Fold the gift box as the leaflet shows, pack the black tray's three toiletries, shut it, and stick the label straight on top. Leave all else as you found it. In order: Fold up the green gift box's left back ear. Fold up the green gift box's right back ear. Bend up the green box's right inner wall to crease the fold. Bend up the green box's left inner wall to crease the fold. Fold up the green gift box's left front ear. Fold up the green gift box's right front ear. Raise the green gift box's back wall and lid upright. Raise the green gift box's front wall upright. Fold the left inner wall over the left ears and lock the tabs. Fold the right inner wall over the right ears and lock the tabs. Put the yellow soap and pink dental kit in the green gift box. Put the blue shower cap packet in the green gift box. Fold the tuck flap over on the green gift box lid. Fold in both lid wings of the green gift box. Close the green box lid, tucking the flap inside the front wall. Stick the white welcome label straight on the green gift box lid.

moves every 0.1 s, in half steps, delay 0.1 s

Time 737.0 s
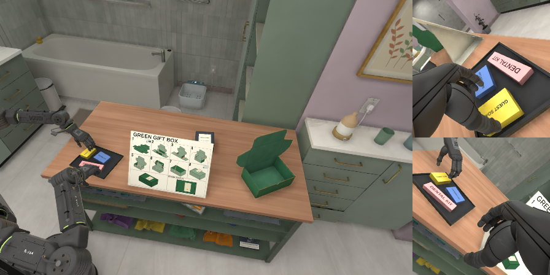C544 R384724403502599512512487599047t513509605i517569606m504569605r490569602l477571592e411697306 L344751472509600496408510537061t513498605i518424605m504424605r489423602l477422591e247705471

L499514499501502501500
L499530499501502504500
L499540499503502506500e515506502
L499544499503502506500
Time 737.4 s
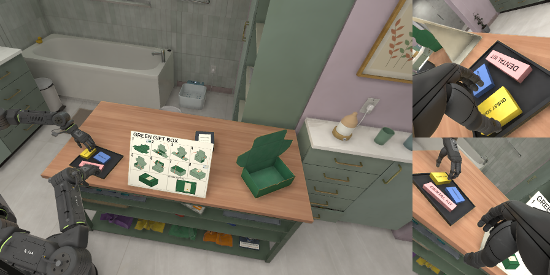C544 R384724403502599512512487599047t513509605i517569606m504569605r490569602l477571592e411697306 L344753472508600497408509538061t513498605i518424605m504424606r489423602l477422591e248706471

L499536499503502506500
L497528497
hold
L499506499501500501500
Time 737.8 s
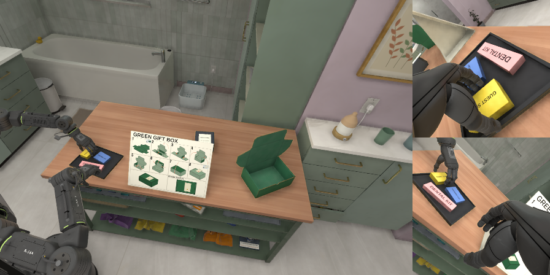C544 R384724403501599512512488599047t513509605i517569606m504569605r490569602l477571592e411697306 L344760472504600498408505539061t513498605i518424605m504424605r489423602l477422591e250707471

hold
Lt500499500i500503500m500503500r500503500l500502501
Lt500497500i500505500m500505500r500506500l500504501
Li500505500l500504501
